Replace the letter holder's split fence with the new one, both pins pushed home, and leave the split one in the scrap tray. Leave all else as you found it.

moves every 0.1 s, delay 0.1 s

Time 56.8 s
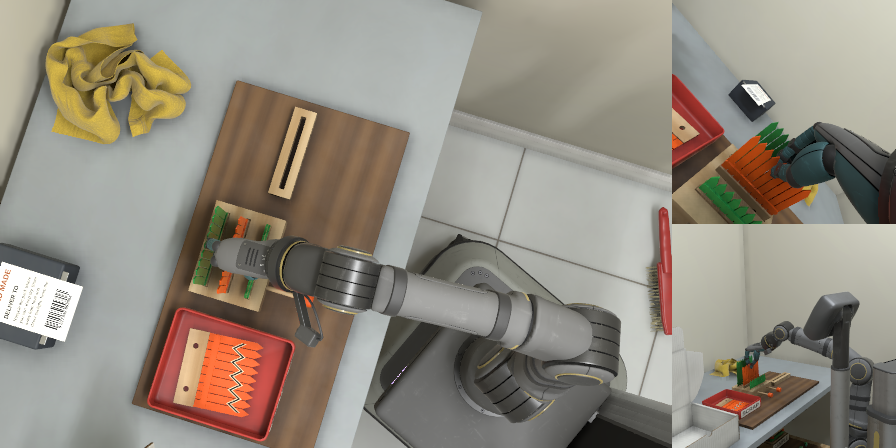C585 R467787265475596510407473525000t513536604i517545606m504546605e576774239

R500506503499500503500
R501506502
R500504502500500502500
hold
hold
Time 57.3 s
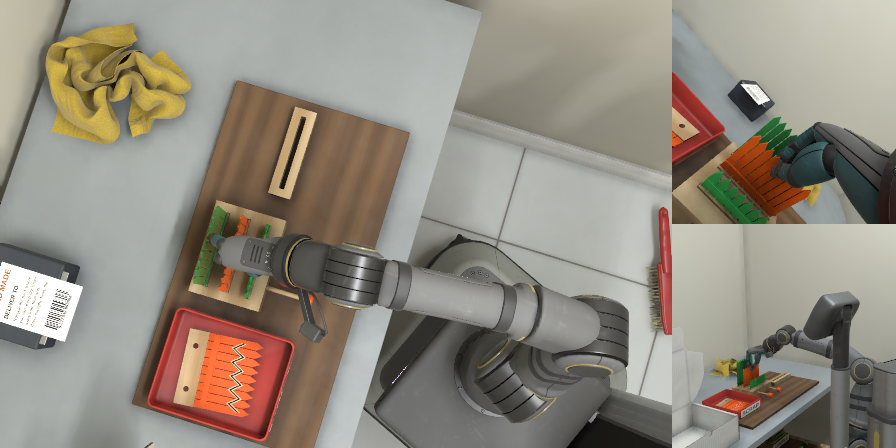C585 R467789266472596509408470525000t513536604i518545605m502545605e578774241

R500501501
hold
Rt505530483i498477487m502487493
Rt501512495i499490496m501495498
Rt500499500i500501500m499500500
R499501501t500499500i500501500m497501500
Rt500499500i500502500m499502500
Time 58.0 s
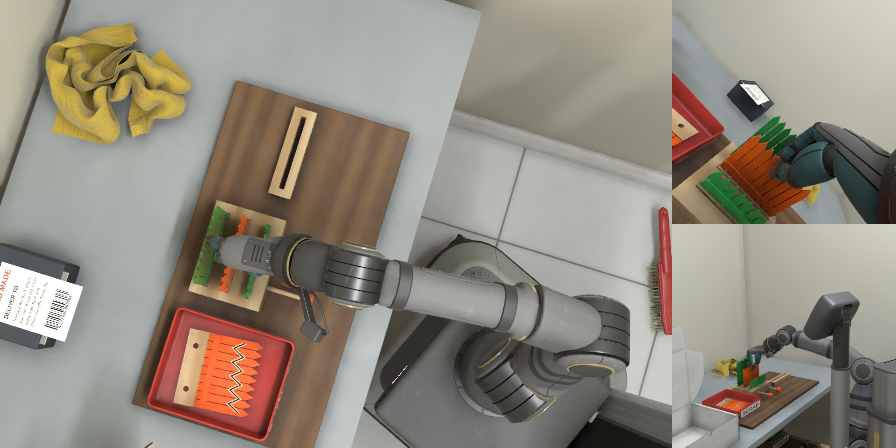C585 R467789266472595509408470526000t513535604i517547606m503547606e578774241

Rt500498499i500502499m499502499
Rt500495499i500504499m499505499
Rt500491500i500507500m500507500
Ri500505500m501505500
Rt500495500m502502500
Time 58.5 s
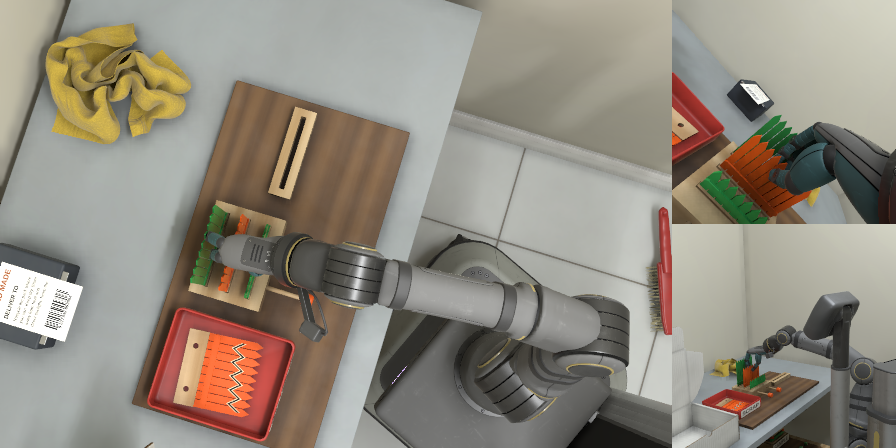C585 R467789266472595510408470526011t513528604i518552605m502553605e578774241

R500499501t500497500i500501500m501501500
R502493501499501498500i500502500m501502500
R503485501498501497500t500497500i500503500m501504500
R506482500498501497500t500497500i500503500m500504500
R508484500498501498500
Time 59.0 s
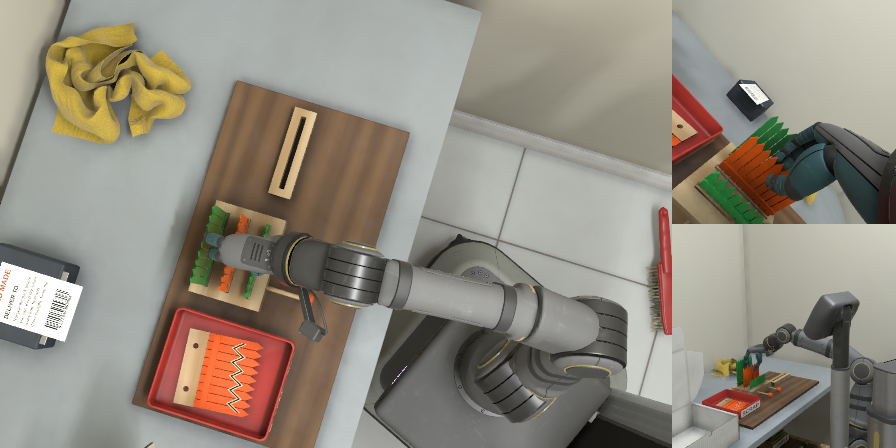C585 R468786266474596508408473527019t513523604i518556605m504556605e577774240

R512490500500501502500t500495500i500505500m500504500
R515496500501501505500t500497500i500503500m500502500
R518500500502500507500t500493500i500506500m500506500
R518503499502500508500t500497500i500502500m500502500
R518504499502500508500t500493500i500507500m500507500
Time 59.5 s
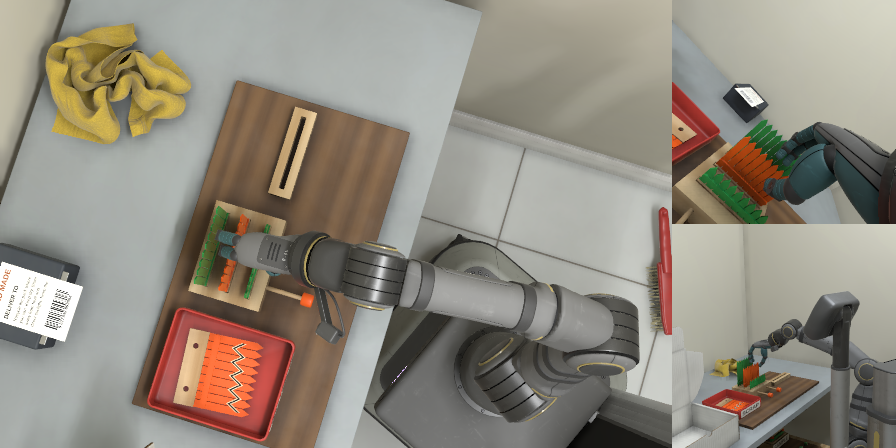C585 R474783266469595509409468528031t512518604i518561605m503562605e586776242

R516505500502500507500t500498500i500502500m500502500
R513505500t500493500i500507500m500507500
R510505501t500498500i500502500m500501500
R507505501500500499500t500493500i500507500m500506500
R506505502500500498500t500498500i500501500m500501500
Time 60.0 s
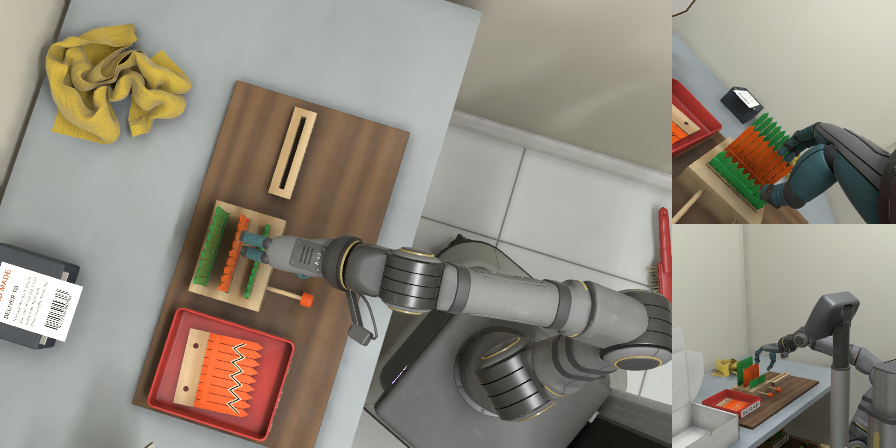C585 R480785266462592511412460527043t512512604i518567605m503567605e594780242

R505505502499500498500t500493500i500506500m500507500
R505506502499500498500t500498500i500501500m500501500
R504506502499500498500t501493500i500506500m500507500
R504506502499500498500t501499500i500501500m500501500
R504507502499500498500t500494500i500506500m500506500
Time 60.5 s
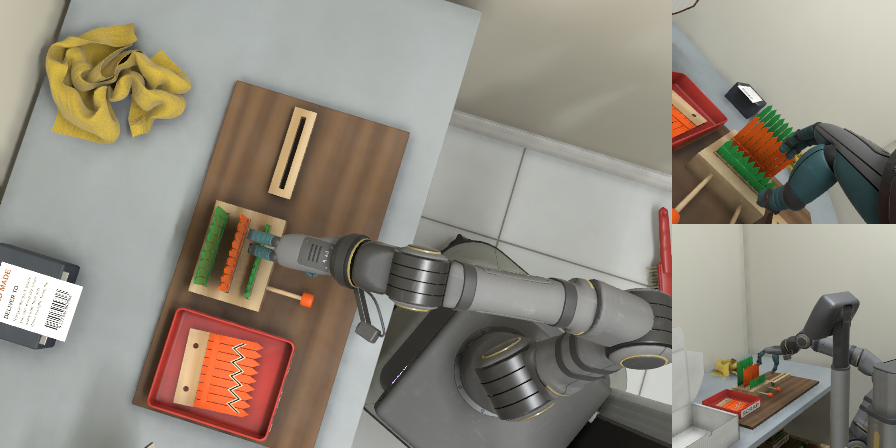C585 R483787267464593511411463527055t512505604i518573605m503574605e596781243

R504507503499500498500t500499500i500501500m500501500
R504508503499500498500t500493500i500507500m500506500e503503504
R504509503499500497500t500498500i500501500m500501500e503503504
R504510502499500497500t500494500i500506500m500506500
R504511503499500497500t500498500i500503500m500502500
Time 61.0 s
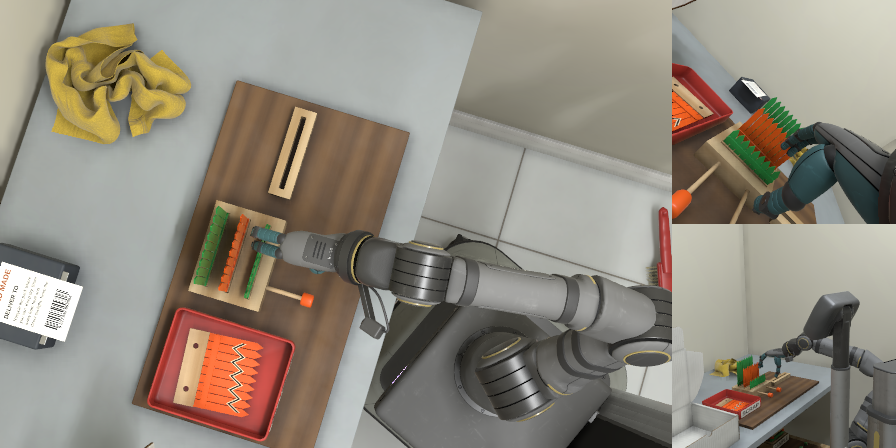C585 R485791267468594509410466527066t513500604i518578606m503578605e597782244

R504511503499500497500t500493500i500507500m500507500
R503512503499500497500t500498500i500502500m500502500
R502510502t500494499i500505499m500507500
R502508502500500498500t500498500i500501500m500503500
Rt500493498i500508497m500508499
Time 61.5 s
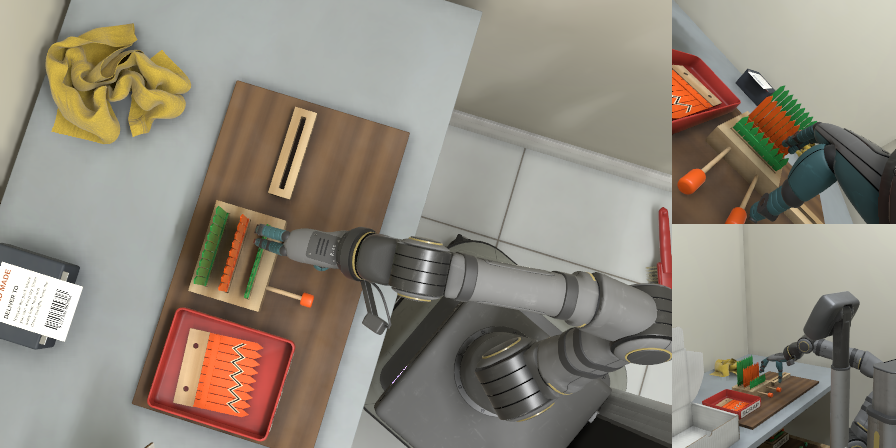C585 R487796268472596508409470528078t512494604i518584606m503585605e598782244

R501503501t500489495i500512494m500511495
R500501501t499489494i500512493m500512494
Rt500491496
hold
Rt501498499i500502499
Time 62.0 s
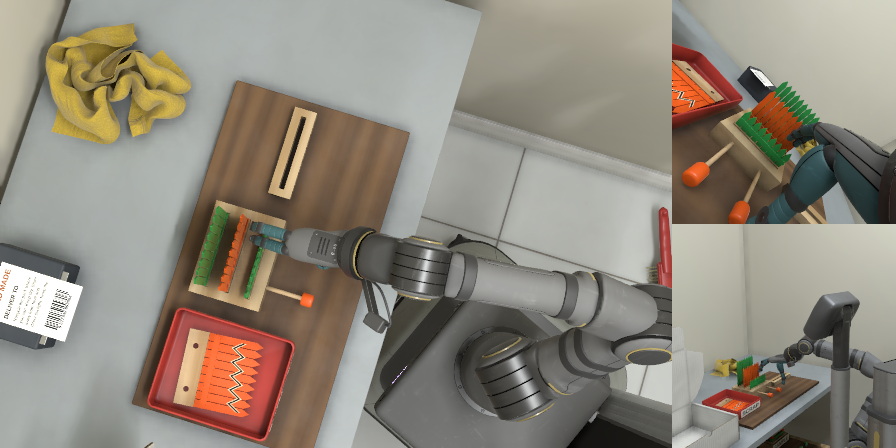C585 R487797269473596508408471528080t512481599i518597599m503598600e598782244

hold
R499501501
R499506501
R498512501
R497517501
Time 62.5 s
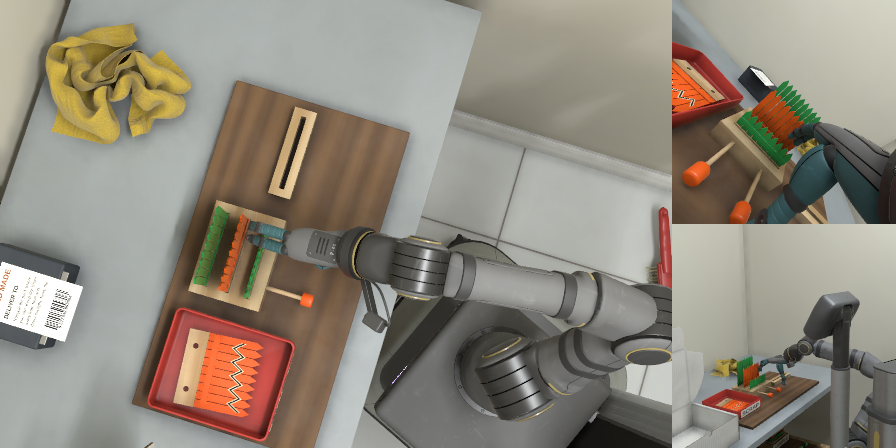C585 R487799269472596508408471528080t513480598i518599598m503599599e598782244

R497518501t500501501i500499501m500499501
R497515501t500505502i500498501
R497510501t500502501i500499501
R497505501t500503501i500499501
R497502501500500501500t500508503i500494503m500497501
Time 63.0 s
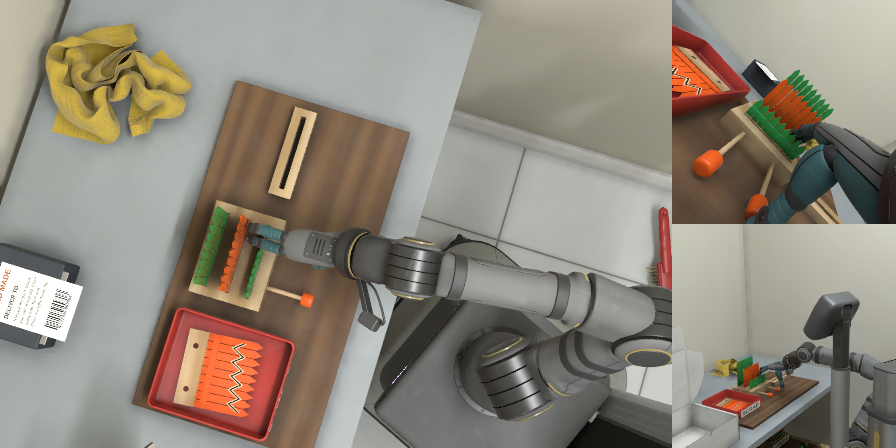C585 R485805269472596508408471528080t513483599i518598599m503598600e598782243

R498500501t500498499i500496502m500496503
R498499501500500502500t500503501i500496501m500498500
R498499501t500510503i500494502m500497500
R498499501t500515504i499492502m500496500
R498499501500500501500t500519505i499490503m500495501
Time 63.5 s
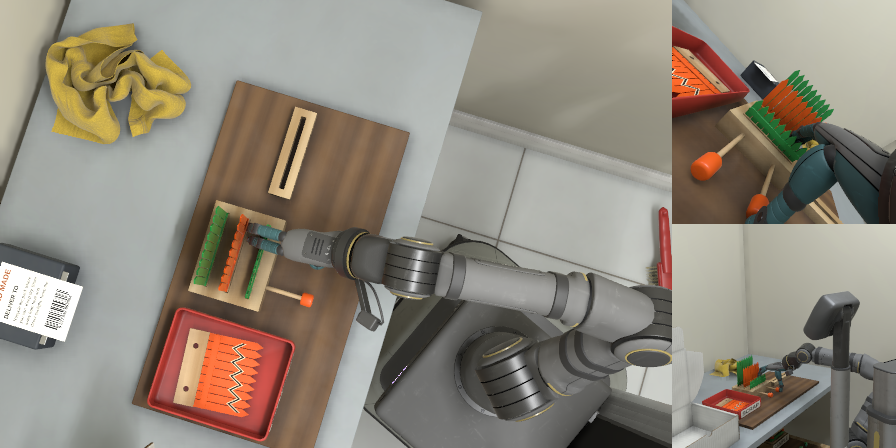C585 R484805269471595509409469528080t513488601i518590602m503594601e598782243

R497500501t501516503i499491502
Ri500492502m500497501
R498500501500500501500t500507501m500499500
R498500502t500505501i500494501m500499500
R498501502t500504501i500496501
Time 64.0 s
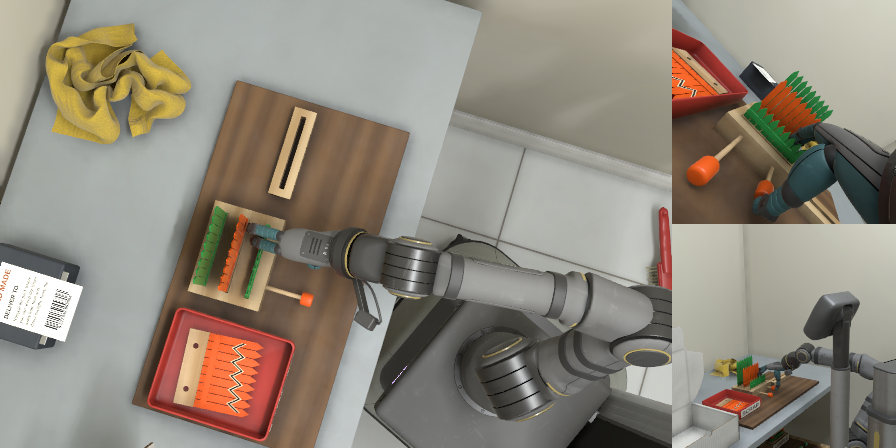C585 R483805269469595509409468528073t513500604i517582604m503589602e598782243

R497501501t500495500i500500501m500493503
R497501501501500501500t500499500i500496501m500505501
Rt500499500i500497501m500500503
R498501501t500499500i500498500m500496501
R498501501500500501500t500499500m500489501
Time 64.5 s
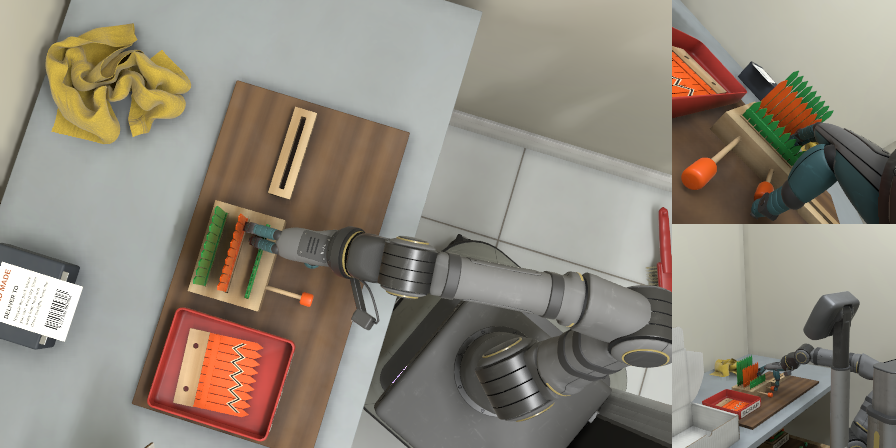C585 R482805270468594509410467527075t513497604i517580605m503589605e597781243

R498501501t500501500m500488500
R498500502500500502500t500505501i500497501m500502500
R498500502t500513501i500492501m500503500
R497501501501500502500t501521501i500487501m500501501
R497501501501500502500t501524500i500486500m500496500
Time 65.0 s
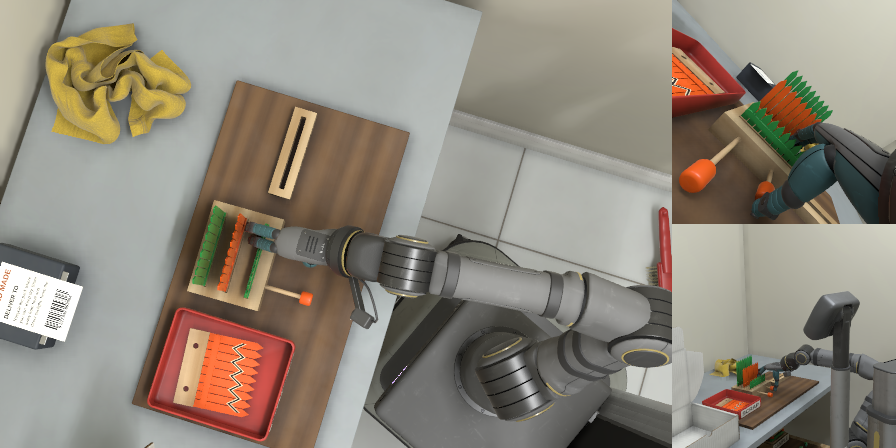C585 R482805270466594510410465527064t512503605i517575606m503583605e597781243

R498502501501500502500t501522499i500486499m500494500
R498502501501500502500t500514499i500489500m500497500
R498502501501500502500i500491500m500498500
R498501501501500503500t500498499i501500500m500498500
R498502501501500503500t500499499m500493499
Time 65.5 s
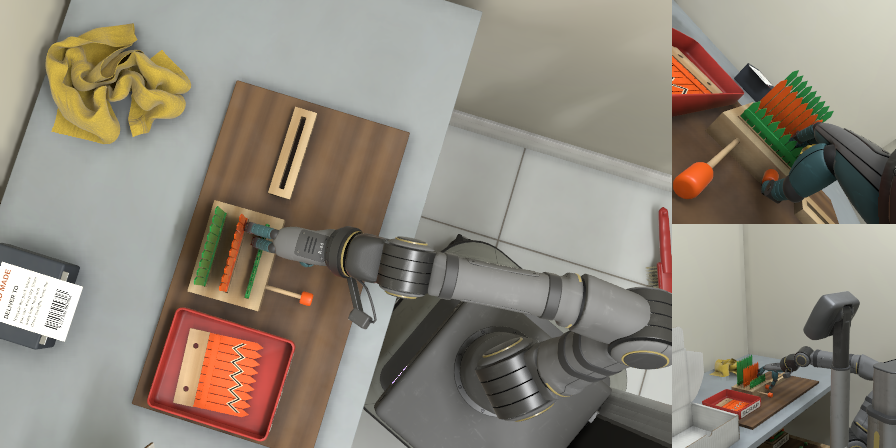C585 R481806270463592511412462527044t513515605i518566606m503578606e597781243

R498502501501500503500t500501499i500499500m500496500
R498501501501499503500t500509499i500494500m500500499
Rt501518497i499488499m500499500
R499500501500500501500t503528493i499482497m500495500
Rt500497500i500501500m500493500
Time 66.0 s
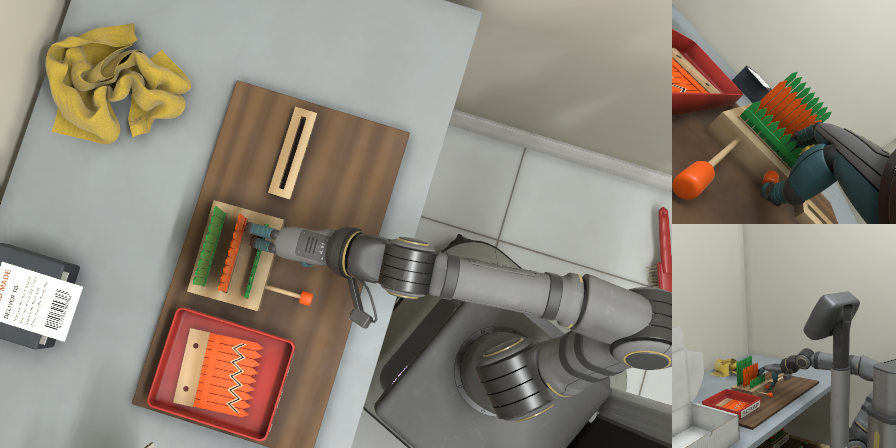C585 R480806270460591512413459526041t512515605i518565605m503573605e598782242

Rt500495500i500502500m500494500
Rt501493500i500504500m500498500
Rt501491500i500507500m500504500
Ri500507500
Rt500497500
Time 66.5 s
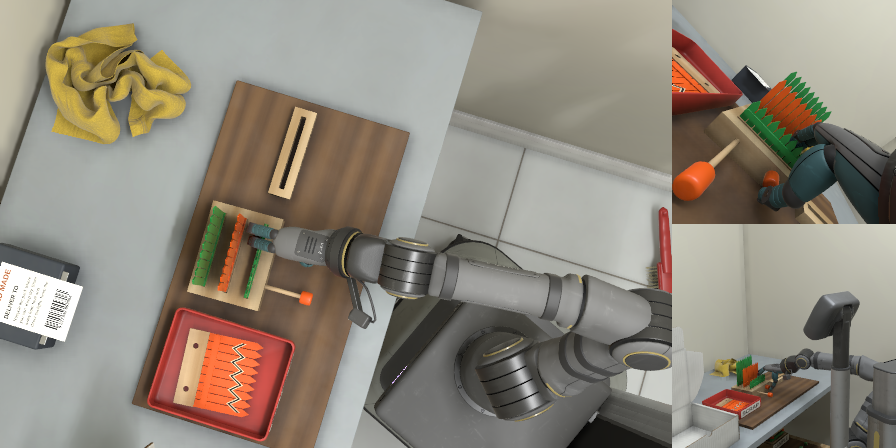C585 R480806270460591512413459527053t513506605i518572605m503571605e598782242

R500499501t500499500i500502500m500503500
R500492500500500499500e499502505
R501484500499500497500t500498500i500501500m500503500
R501478500499500496500
R502476500498500496500t500498500i500502500m500503500
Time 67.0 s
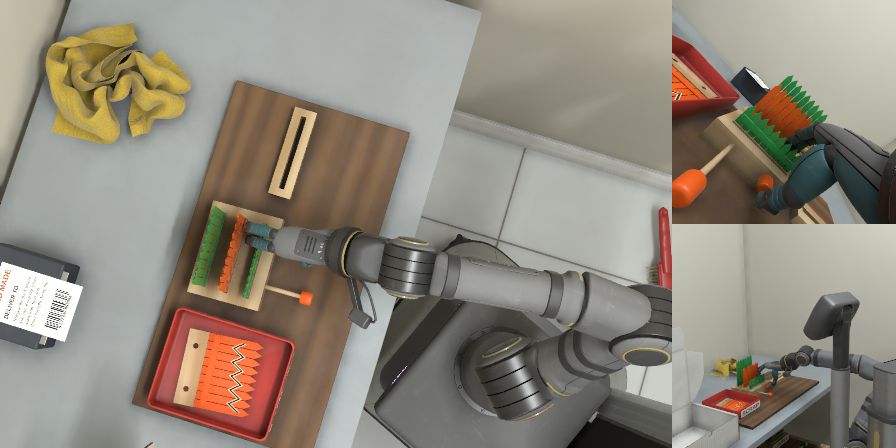C585 R480801270463592511412461527058t513504605i518575605m503575605e597782244

R501479497499500496500t500497500i500503500m500503500
R501484495499500497500
R500492491499500497500t500494500i500505500m500505500
R501497489t500497500i500502500m500502500
R500500488499500498500t500493500i500507500m500507500
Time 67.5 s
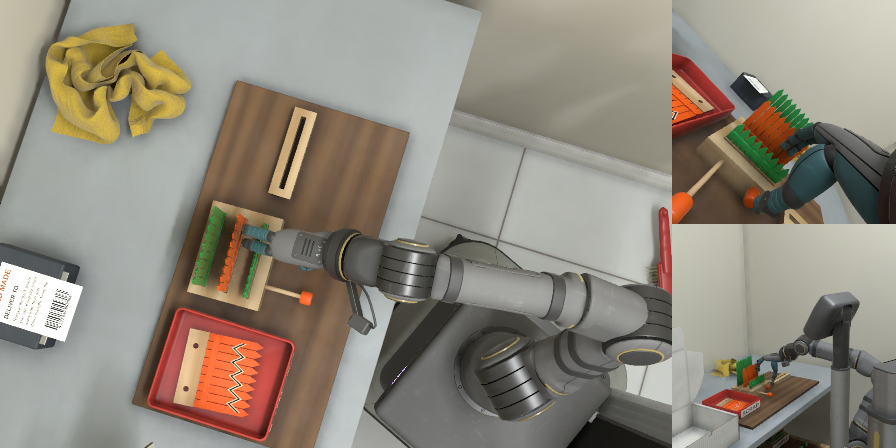C585 R481795267467594510410466528068t513499605i518580606m503580605e595781243

R500502487t500498500i500503500m500503500
R500503487499500498500t500493499i500507499m500508500
R500503487499500498500t500497500i500502500m500503500
R500502486t500492498i500507498m500508499
R500502486500500498500t500497499i500501500m500501500
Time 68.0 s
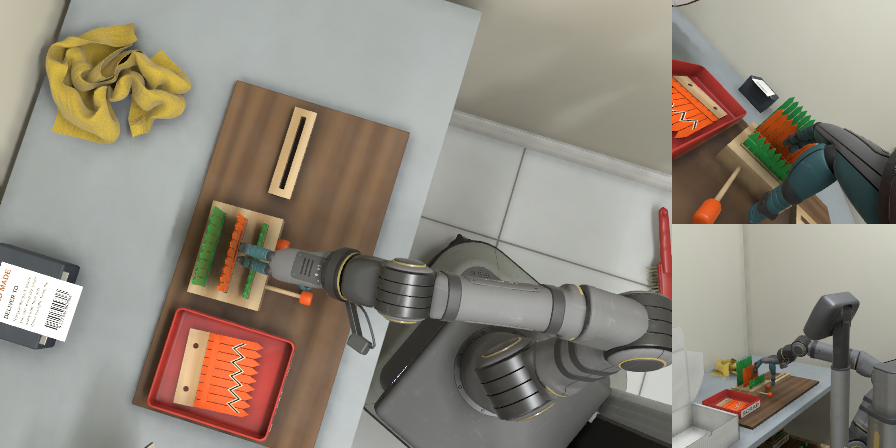C585 R481796261470595508409469528080t513492604i518587605m503587605e595780241

R501502486500500498500t500495498i500505498m500506499
R500503487499500498500t500496498i500503499m500501500
R500502489t500494497i500507496m500507497
R500502492499500498500t500497498i500503498m500502499
R500501495t500494497i500507496m500507496
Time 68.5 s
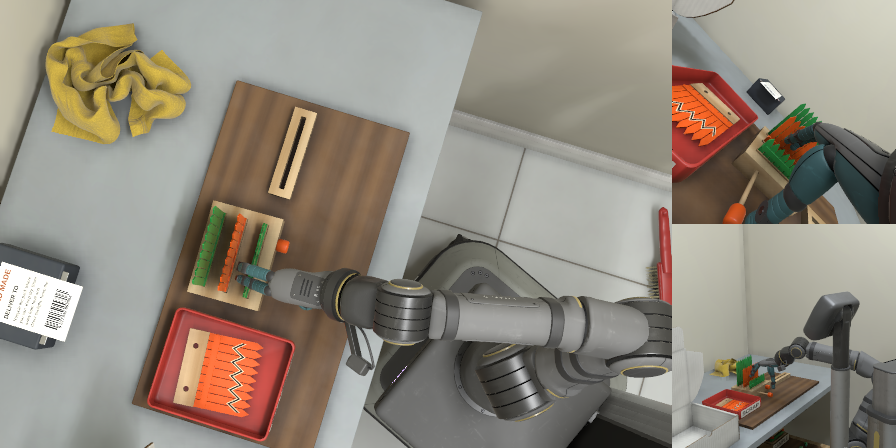C585 R482797255472596508408471528080t513485601i518591603m503593603e595779240

Rt500495497i500507495m500506496
Ri500508495
R500500500i500506496
Ri500504497
Ri500503497
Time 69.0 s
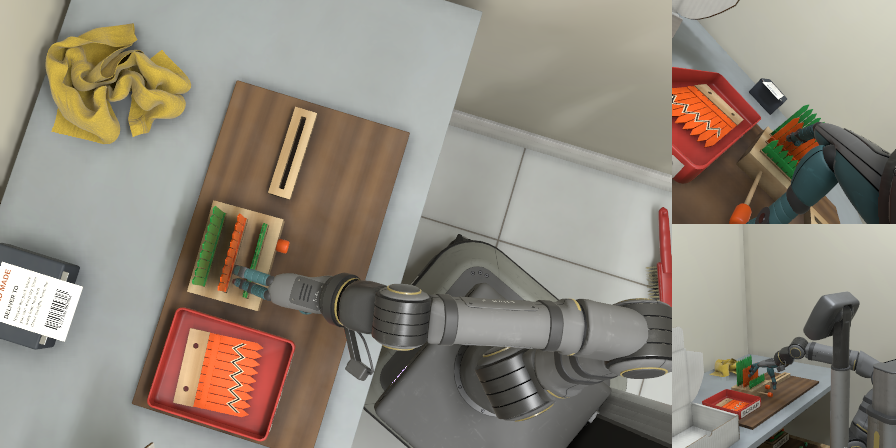C585 R482797254473596508408472528080t513480598i518596601m503599599e595779239

Ri500503497
Ri500503497
R499505501500499500500i500503497
R498512502500498501500i500503497
R498517503i500503497
R498518503500498500500t500501501i500502498m501498501
R498514503i500502498
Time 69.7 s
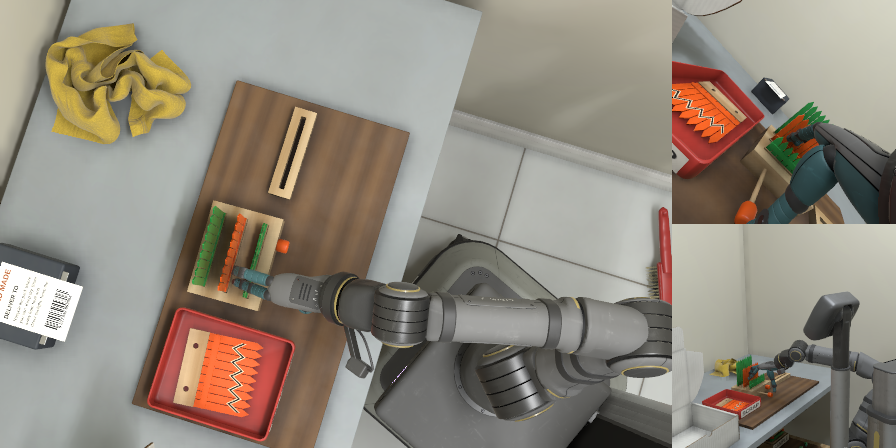C585 R481802255472596507408471527080t513480598i517596601m503599599e596780240

R498510502500499501500t500502501i501497501e501501504
R498506502t500502501i500491504m500501500e501501504
R498503501500500501500t500507502i500487505m500499500
R498502501501500501500t500515505i500483506m500496501
R498502501t500519505i500482505m500494501
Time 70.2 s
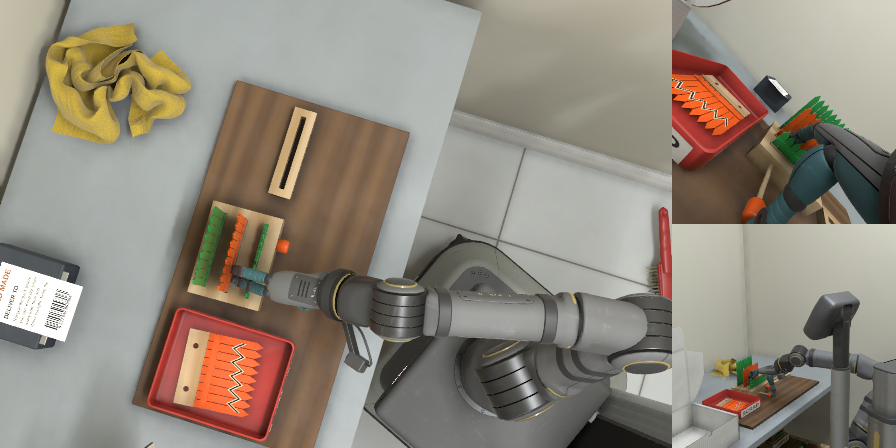C585 R480804255471595507408470525080t513482599i518593603m504598600e596780241

R498502501t501521505i500482505m500494502
R498502501500500500500t501515503i499484504m500496501
Rt501511502i499486503
R499502501t500507501
R498503501500500500500t500505501i500488502m500499500
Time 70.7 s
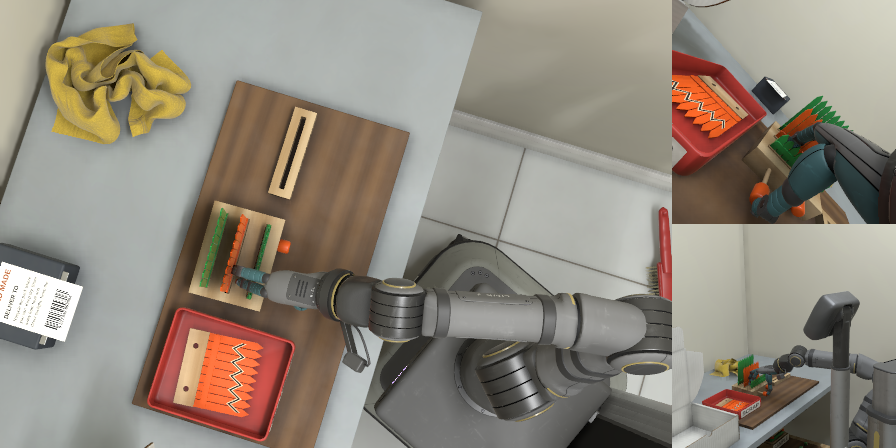C585 R479804256469595508409468525073t513500604i517582606m504590602e596780241

Rt500503500i500490502
R498503501t500492500i501504499m500495504
R498503501500500500500t500498500i500507498m500505501
Rt500498500m500501503
R499502501t500498499m500496501
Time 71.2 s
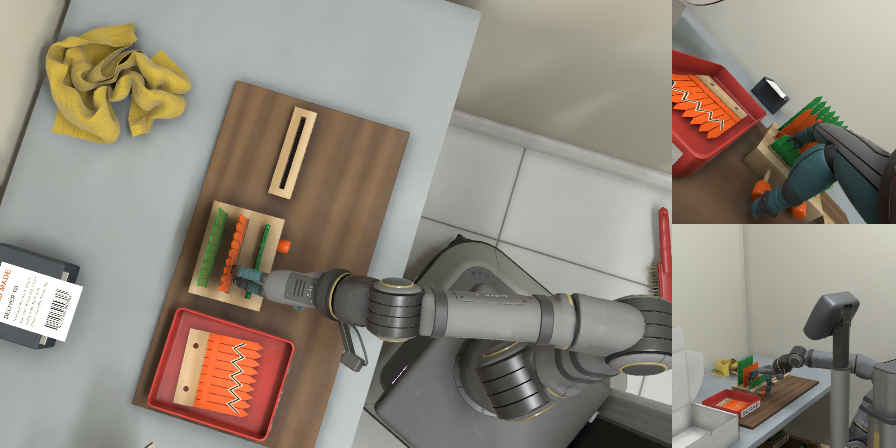C585 R478805256468595508409467525078t513497605i518586605m504589604e595780240

R498501501500500501500t500498500m500494501
Rt500505500i500496501m500501499
R498501501t500515502i500491503m500501500
R498501501501500501500t500519501i500489502m500499500
R498501501t500522500i500487502m500495500
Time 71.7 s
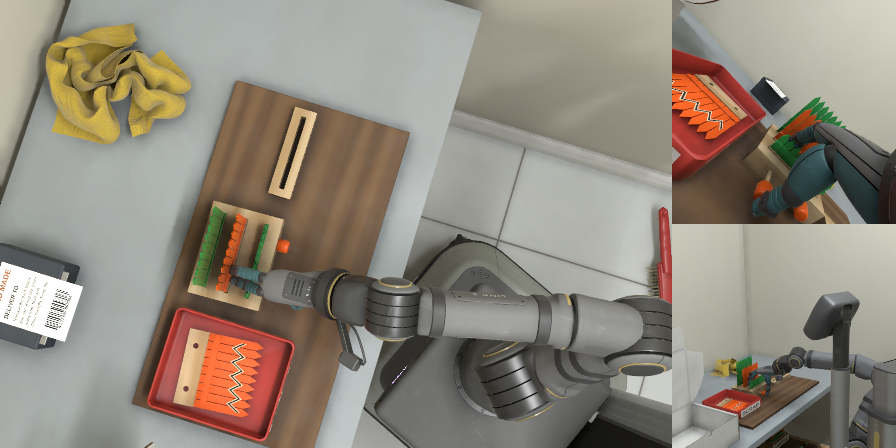C585 R478805256467594508409466525071t513502605i517583606m504587605e595779240

R497502501501500502500t501518500i500488502
Rt501514499i500490501m500497500
R498502501500499502500t501508500i500492501
R498502501501499502500t500500499i500498500m500501500
R498502501501500502500t500505498i500512497m500497500
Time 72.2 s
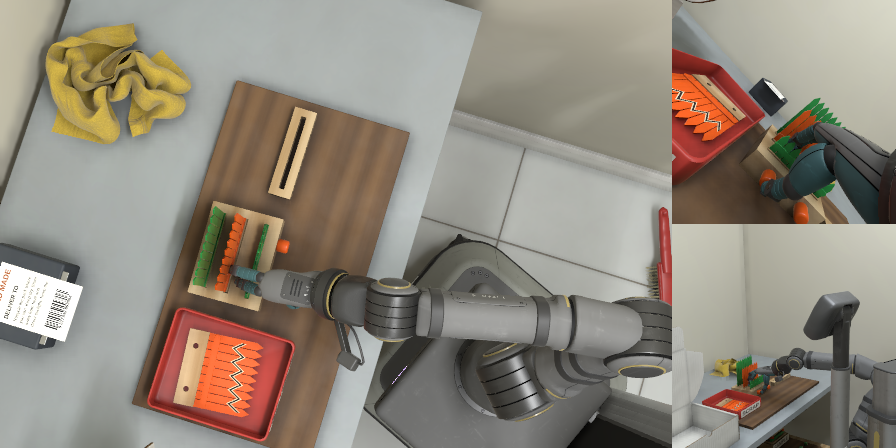C585 R477805256465593509410464525050t513515606i517574608m504582605e595779240

R497503501501500503500m500492500
R497502502t500488499i500509498m500488500
R497501502501500503500m500488500
R498500501501500503500t500502499i500495501m500501500
R498500501t501519497i500488502m500502500
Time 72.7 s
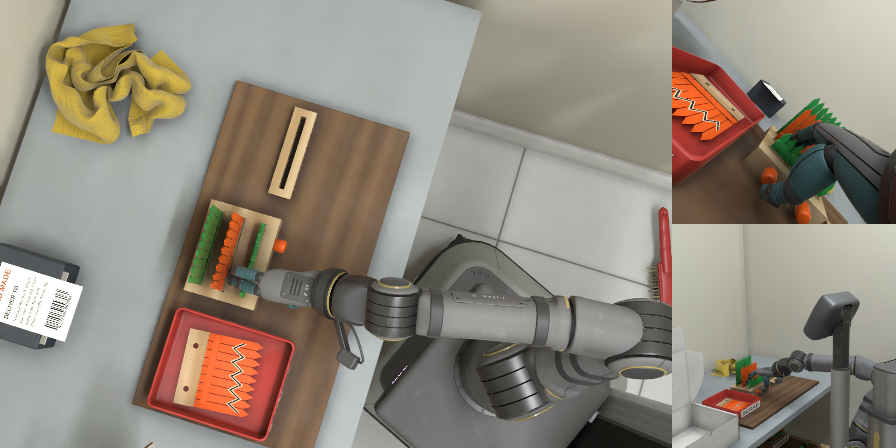C585 R475806257461592511412460524058t513507605i517585605m504570605e595779239

R499500501500500502500t502530494i500482502m500499500
Rt502529492i500483501m500495500
Ri500485500m500495499
Rt502527492i500486499m500496499
Rt502524492i499486499m500494499
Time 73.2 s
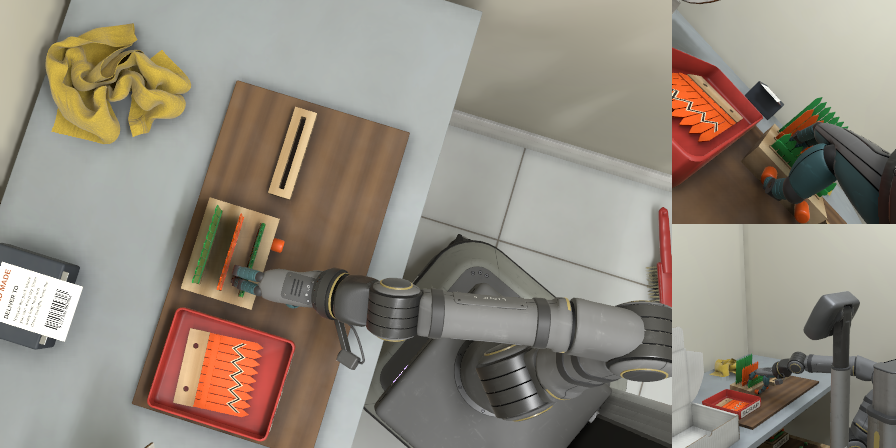C585 R475806257459591511412458524036t513522604i518572607m504569605e596779239

Rt501513497i500495500m500497500
Rt500500499i500503501m500500501
Rt500499500i500504501m500502501
Rt500499500i500503501m500503500
Rt500499500i500501501m500503500
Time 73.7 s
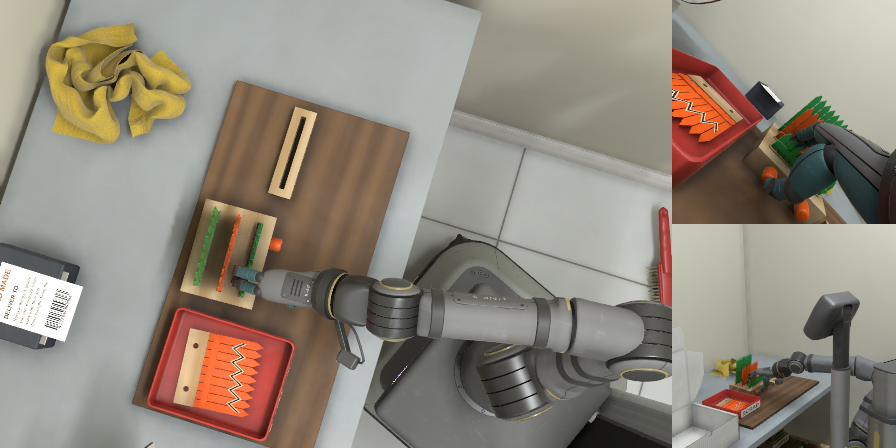C585 R475805257459591511412458524041t513519604i518576607m504570606e595779239

Rt500499500i500500501
Rm500500499
Rt501500500m500499500
R500498501500500499500t501498500i500496501m500501500
R501491500500500497500
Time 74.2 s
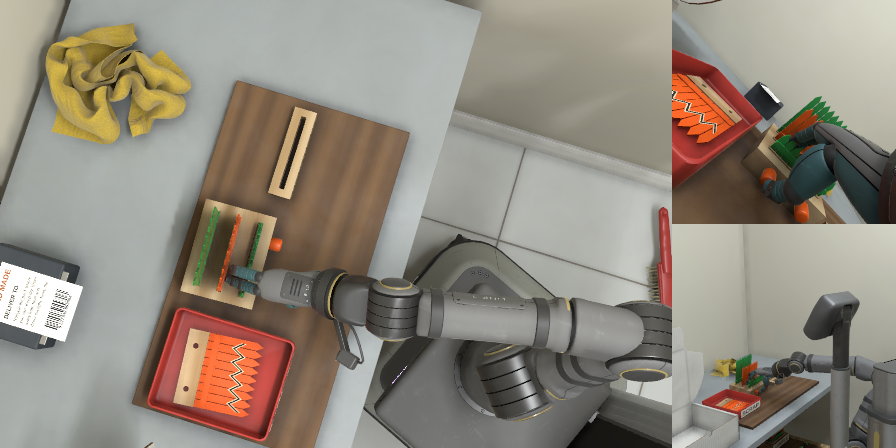C585 R475805257459591511413458524046t513517604i518581607m504572605e595779239

R502483500499500496500t500492500i500499500m500503500
R502477500499500496500t500486500i500504499
R504474500499500497500t500486500i500510497m500505500
R508472501499500497500t500490500i500510497
R517468502499500497500t500493500i500509497m500505500
